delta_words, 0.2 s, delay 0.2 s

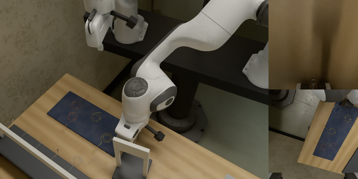R -98 520 620, 3 100 -5, -21 -4 -98, 80. L 4 830 436, 1 100 0, -51 0 -86, 11. Camera 851, 0 79 61, 100 1 0

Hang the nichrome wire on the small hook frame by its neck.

R right 0 L left 5 up 4 away 3 tipaway 0 open 12
